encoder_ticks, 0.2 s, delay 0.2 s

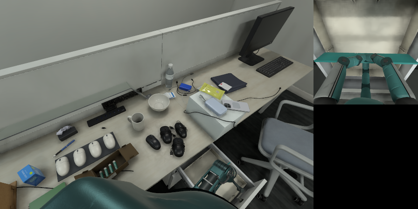R joints 9 7 79 -23 -53 -134, 470 -85 635, 5 7 -100, -71 70 1, 1, tips 0 -7 151, 6 3 151, -10 6 152. Torso joints 619. Base. Head 41 49. Camera 88 51 1511, 49 43 -76, 66 -75 0
2149,2124,2952,1783,1445,525,1,0,-7,151,6,3,151,-10,6,152,619,0,0,2048,2516,2607

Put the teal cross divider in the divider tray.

2161,2146,2923,1812,1431,494,0,0,1,146,-6,-3,143,4,-3,144,619,0,0,2048,2515,2608
